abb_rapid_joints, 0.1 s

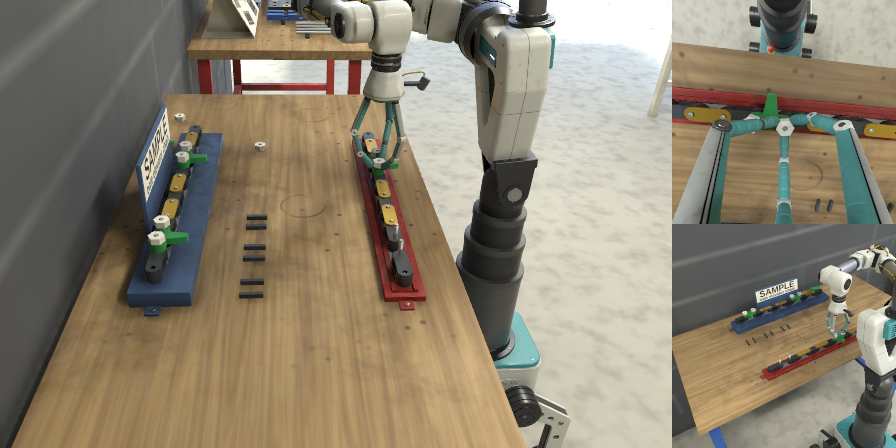R joints 101 21 -85 126 -83 92 -140, 296 27 64, 0 2 -100, 41 91 2, 19, tips 0 -14 199, 14 8 199, -15 9 199. Torso joints 271. Base. Camera 486 1226 666, -7 -84 -53, -100 7 3
MoveAbsJ [101.1,20.8,-84.8,126.1,-82.5,91.9,-140.1], vmax, fine, tool0;
g_MoveTo 18.9;
Set_thumb [0.0,-13.9,198.6];
Set_index [14.5,8.0,198.9];
Set_middle [-14.7,8.9,199.3];
Set_torso [271.4];
Set_base [0.0,0.0,0.0];

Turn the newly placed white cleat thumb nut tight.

MoveAbsJ [103.2,20.7,-86.6,126.4,-82.1,90.0,-110.0], vmax, fine, tool0;
g_MoveTo 4.5;
Set_thumb [0.0,-3.5,195.3];
Set_index [-1.2,-0.6,193.3];
Set_middle [1.6,-0.6,193.5];
